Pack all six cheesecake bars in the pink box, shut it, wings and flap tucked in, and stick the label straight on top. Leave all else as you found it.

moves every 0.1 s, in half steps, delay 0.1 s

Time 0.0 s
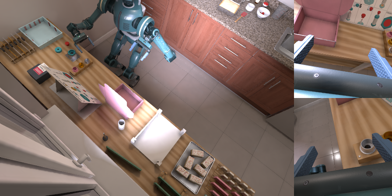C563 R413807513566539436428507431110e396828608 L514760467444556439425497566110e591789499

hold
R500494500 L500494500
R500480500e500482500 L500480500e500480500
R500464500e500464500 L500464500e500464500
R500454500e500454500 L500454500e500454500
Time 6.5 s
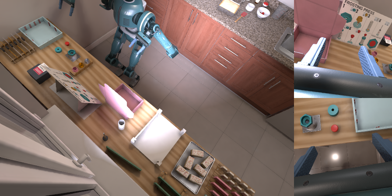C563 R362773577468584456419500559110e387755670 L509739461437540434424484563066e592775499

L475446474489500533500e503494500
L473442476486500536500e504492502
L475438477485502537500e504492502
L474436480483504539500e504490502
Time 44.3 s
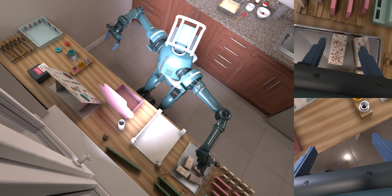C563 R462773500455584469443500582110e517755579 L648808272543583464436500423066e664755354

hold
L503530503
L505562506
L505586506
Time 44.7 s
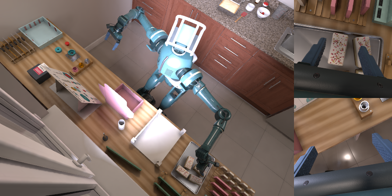C563 R462773500455584469443500582110e517755579 L648812272543583464436500423066e664756354

L502590506500500500497
L503578503500500500497
L501554502501500502497
L498530501501500502497
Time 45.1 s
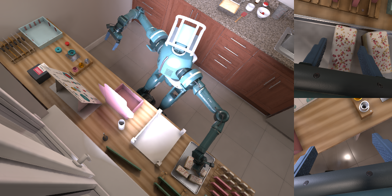C563 R462773500455584469443500582110e517755579 L649828272543583464436501423062e662757352

L500508500
L500500500500500500497
hold
L500500500500500500497
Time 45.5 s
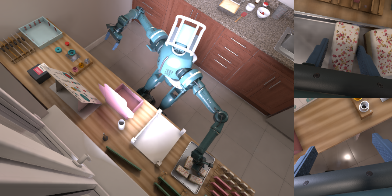C563 R462773500455584469443500582110e517755579 L648831272543583465436500423057e661758351

hold
L500500500500500500497
hold
L500500500500500500497
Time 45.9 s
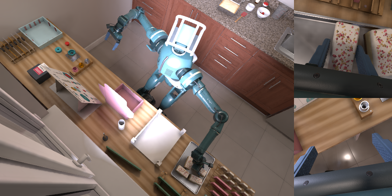C563 R462773500455584469443500582110e517755579 L648831272543583465436500423051e661758351

hold
L500500500500500500497
hold
L500500500500500500497
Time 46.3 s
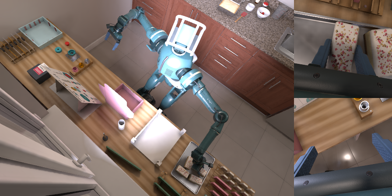C563 R462773500455584469443500582110e517755579 L648831272543583465436500423044e661758351

hold
L500500500500500500497
hold
L500500500500500500497
L500500500500500500497
L500500500500500500497
L500500500500500500497
L500500500500500500497
L500500500500500500497
L500496500500500500497
L500470500498500501497
L500438500498500501497
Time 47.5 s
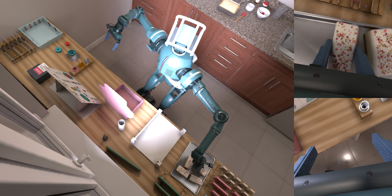C563 R462773500455584469443500582110e517755579 L648830272543583465436501423043e661758351

L495408504499502498497
L484398512500508500497
L460412533502518499497e528490520
L437442555503528500500e528494523
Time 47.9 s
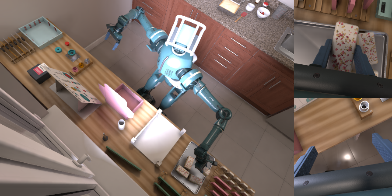C563 R462773500455584469443500582110e517755579 L646812274541583463433500426043e665755355

L419468568503536500500e524494521
L411482575503540500500e517494517
L408488578506540500497e512498511
L410490576506540500497e508502506
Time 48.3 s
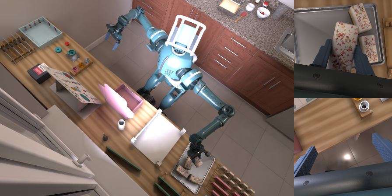C563 R462773500455584469443500582110e517755579 L629805289530584455416501446043e671753359

L408490578504540502497
L407490579504540502497
L410488579506540500497
L408488580506540500497
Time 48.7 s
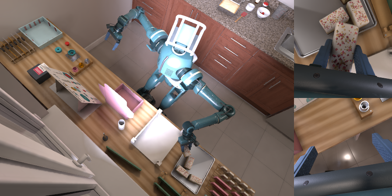C563 R462773500455584469443500582110e517755579 L610802305516585450404502472043e671753360

L408488580504540502497
L405490580505540503497
L408490578504540502497
L410492576504536502497
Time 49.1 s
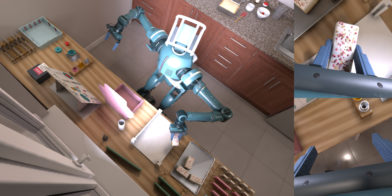C563 R462773500455584469443500582110e517755579 L589799324499587451400502504043e664755354

L407496576504534502500
L406500575503532500500
L404504573501530502500
L406508572500526503500e399514461
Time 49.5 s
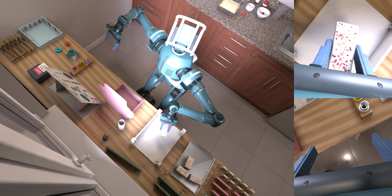C563 R462773500455584469443500582110e517755579 L571799338489588453403501525043e652758347

L405510567497522503500
L404512566497520503500
L404516566498518501497
L404518566497516503497
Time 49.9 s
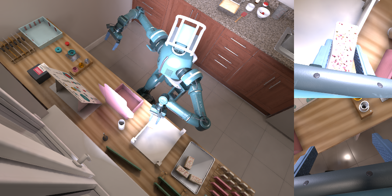C563 R462773500455584469443500582110e517755579 L549802354480587454409501542043e623763339

L401518566497516503500
L404516566497518503500e387512514
L405516565497518503497e394508521
L404516566497518503497e397510529
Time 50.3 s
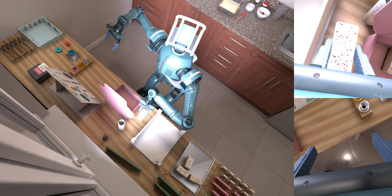C563 R462773500455584469443500582110e517755579 L528805368473585455415501552043e598766342

L404516566497518503497e401510536
L407514563498516504497
L423512552498514504497
L442508537497510503497
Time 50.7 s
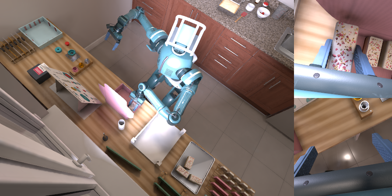C563 R462773500455584469443500582110e517755579 L511809380467584456421501561043e582768348

L470504521498506501500
L490502506
hold
hold
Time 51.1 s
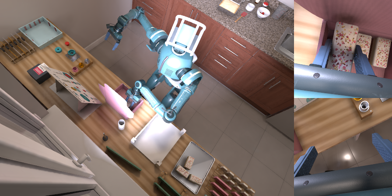C563 R462773500455584469443500582110e517755579 L505810383465583457423501564043e576769353

hold
hold
L497520497
L492542494
L492558494
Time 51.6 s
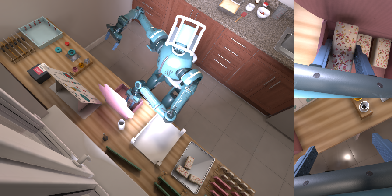C563 R462773500455584469443500582110e517755579 L505813383465583457423501564043e576771353

L492562497
L496566498
L499560498
L496544495
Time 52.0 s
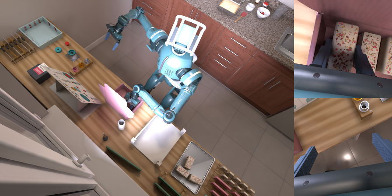C563 R462773500455584469443500582110e517755579 L503824382465583457423501564043e576776354

L495524494500500500510
L496510495500500500509
L499504498
hold
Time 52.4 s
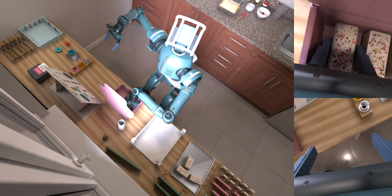C563 R462773500455584469443500582110e517755579 L502831381465583456423501564052e577779355

hold
hold
L501474502
L505444503
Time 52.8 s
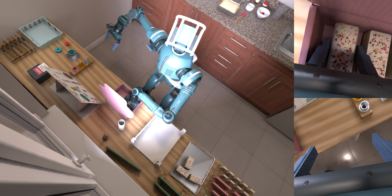C563 R462773500455584469443500582110e517755579 L503831381465583457423501564052e577779355

L511420506
L524412503500500500514e505452485
L545426479500498500500
L568444453502496499500
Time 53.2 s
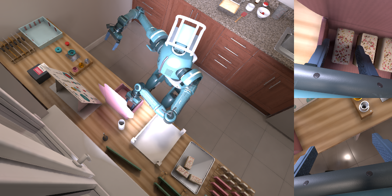C563 R462773500455584469443500582110e517755579 L506814381465583457423501564057e577772352

L582464436
L584470432502496499500
L584474432502494499500
L584474432
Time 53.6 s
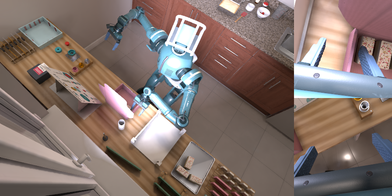C563 R462773500455584469443500582110e517755579 L525805367467584457421500561066e600766342

L585474431502496499500
L585474431500496497500
L584474429500494497500
L583474430502494499500
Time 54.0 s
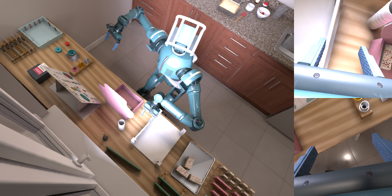C563 R462773500455584469443500582110e517755579 L541800354469585457420500559066e619763339

L584476432502496499500
L585480431502496499500
L585486431502494499500
L585492431502494499500
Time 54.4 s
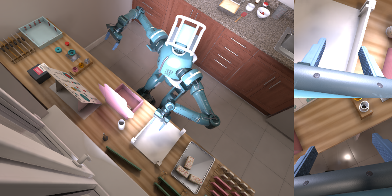C563 R462773500455584469443500582110e517755579 L559796339470585457417500556066e644759343

L587498429500496497500
L587506429502496496500
L584512432503496497500e569490551
L585516431502494499500e562494552
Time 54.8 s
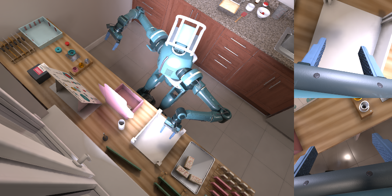C563 R462773500455584469443500582110e517755579 L577796324473586458416500554066e664755354

L585518431
L585520431502496499500
L583522430502494499500
L584522429502494499500
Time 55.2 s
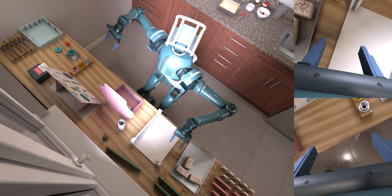C563 R462773500455584469443500582110e517755579 L597801307475587458414500550066e677753366

L584520432502496499500e516498521
L585520431502496499500e514506517
L584520432502496499500
L581520434502496499500
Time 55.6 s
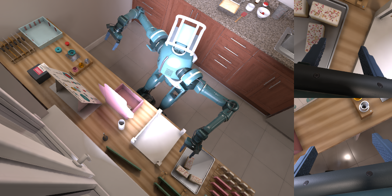C563 R462773500455584469443500582110e517755579 L613805295477588458412499548066e680753369

L569518445502496499500
L548512461500496500500
L523506480
L508502493
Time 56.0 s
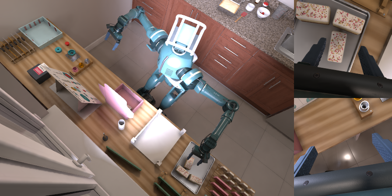C563 R462773500455584469443500582110e517754580 L626808284478588459411499546066e680753369

hold
hold
L503530503
L504562505
L504584505e496506495
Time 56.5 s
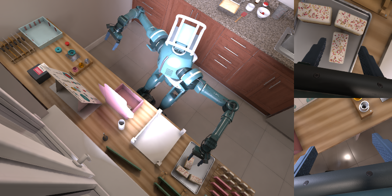C563 R462773500455584469443500582110e517754580 L627812284478588458411500546066e680752369

L503588503500500500497e490512485
L503576503500500500497
L501554502500500500497
L501530502
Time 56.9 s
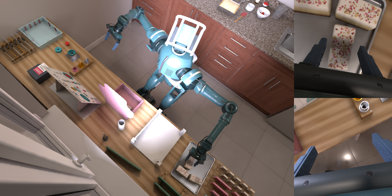C563 R462773500455584469443500582110e517755579 L627829285478588458411500546060e677754366

L500508500500500500497
hold
L500500500500500500497
hold
